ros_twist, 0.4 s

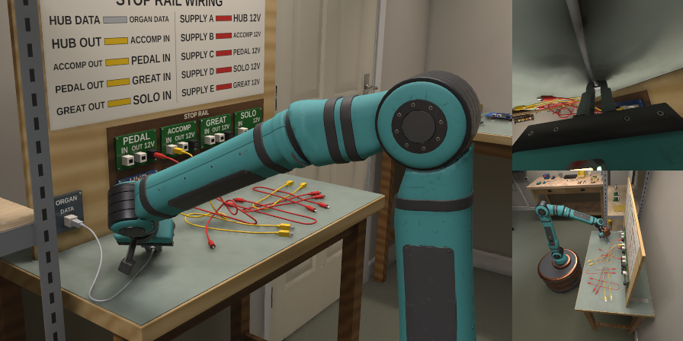R 705 -118 876, 37 -67 -64, 88 48 0, 12. Base. Camera -80 788 1374, 49 -83 -27, -86 -51 1

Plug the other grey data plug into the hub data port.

twist: {linear: {x: 0.003, y: -0.003, z: 0.058}, angular: {x: -0.01, y: 0.00, z: 0.23}}
gripper: {position: 0.000}
cmd_vel: {linear: {x: 0.000, y: 0.000}, angular: {z: 0.000}}
